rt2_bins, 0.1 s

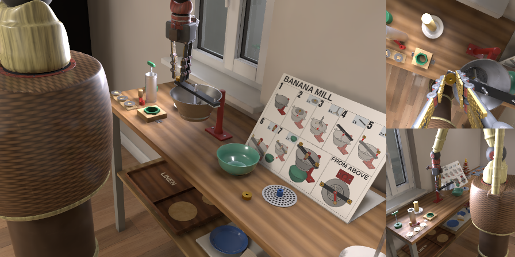R 519 8 228, 1 1 -100, 27 -96 0, 28. Base. Camera -289 -886 665, 62 62 -48, 73 -69 5

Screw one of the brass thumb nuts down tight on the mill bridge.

0 128 128 128 127 129 128 170 128 128 128
